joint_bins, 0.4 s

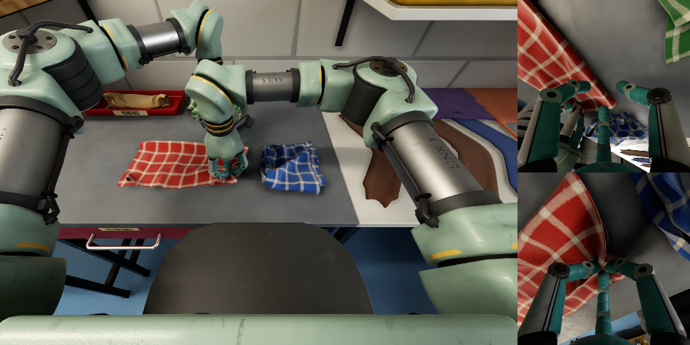R joints 95 2 -92 93 -119 107 38, 434 82 791, 0 0 -100, -95 -32 0, 4, tips 0 -12 142, 8 4 141, -9 4 141. L joints 103 18 -101 66 -104 115 1, 560 107 840, -19 -5 -98, 97 -14 -18, 44, tips 0 30 147, 26 -15 146, -26 -15 146. Torso joints 178. Base. Head 0 52. Camera 101 1 1208, 62 0 -79, 0 -100 0

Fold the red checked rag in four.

128 128 128 127 128 128 127 31 128 124 130 134 131 131 123 131 131 128 128 128 127 128 128 128 80 128 128 128 128 128 128 128 128 128 128 128 128 128 128 128
